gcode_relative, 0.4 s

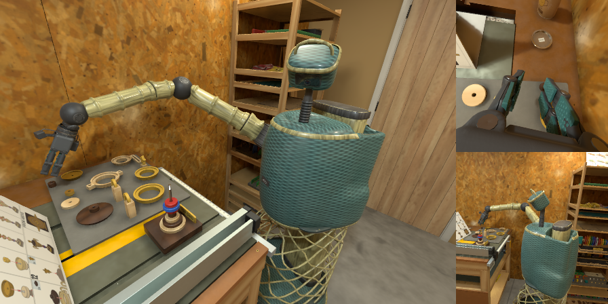R 1029 -218 991, 50 11 -86, 20 -98 0, 40. Base. Camera 658 668 1401, -34 -84 -41, -93 36 4

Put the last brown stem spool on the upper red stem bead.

G91 G1 X36.1 Y-33.1 Z-27.6 A0.1 B-1.7 C-2.9 S39.9
